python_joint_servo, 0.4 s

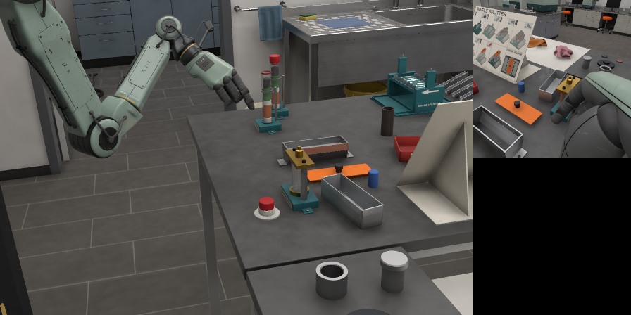R joints -14 13 118 -54 -110 96, 584 -60 186, 50 -15 -85, -20 -98 6, 45, tips 19 12 149, 19 101 150, 8 52 89, -14 48 80. Torso joints 745. Base. Camera -282 -1165 647, 55 73 -41, 78 -62 -5
arm.servo_j([-0.243, 0.219, 2.063, -0.938, -1.921, 1.678])
arm.gripper.move(0.045)
arm.move_thumb(0.019, 0.012, 0.149)
arm.move_index(0.019, 0.101, 0.150)
arm.move_middle(0.008, 0.052, 0.089)
arm.move_ring(-0.014, 0.048, 0.080)
torso.move(0.745)
base.move(0.000, 0.000, 0.000)

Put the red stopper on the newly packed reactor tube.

arm.servo_j([-0.192, 0.100, 2.132, -1.002, -1.924, 1.865])
arm.move_thumb(0.019, 0.012, 0.148)
arm.move_middle(0.008, 0.052, 0.090)
